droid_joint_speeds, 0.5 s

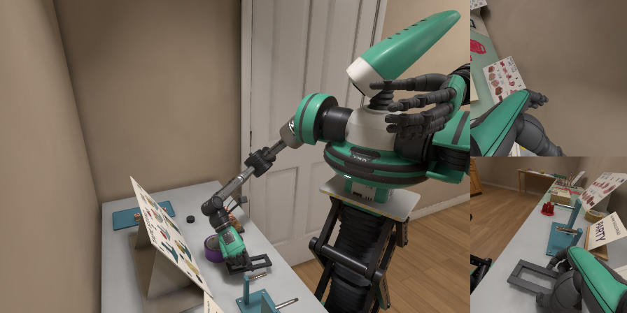R joints 12 43 -20 92 88 -76 -41, 377 -206 42, -37 23 -90, 53 85 1, 30, tips 15 15 124, 16 76 125, 7 45 63, -10 43 56, -22 42 51. L joints 74 62 -25 135 -119 75 -40, 427 130 634, 54 -84 -9, -82 -55 19, 96, tips 15 12 123, 21 -106 124, 4 -106 125, -13 -107 122, -28 -104 102. Torso joints 353. Base. Camera 929 277 718, -66 -65 -38, -70 72 -1

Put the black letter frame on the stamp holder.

[-1.19, 0.39, 1.03, 0.66, 0.19, 0.51, 0.52, 0.84, 0.002, 0.001, -0.002, 0.000, 0.000, 0.000, 0.000, 0.000, 0.000, 0.000, 0.000, 0.000, 0.000, 0.000, 0.000, 0.00, 0.00, 0.00, 0.00, 0.00, -0.01, 0.00, 0.00, 0.000, 0.000, 0.000, 0.000, 0.000, 0.000, 0.000, 0.000, 0.000, 0.000, 0.000, 0.000, 0.000, 0.000, 0.000, 0.000, 0.000, 0.000, 0.000]
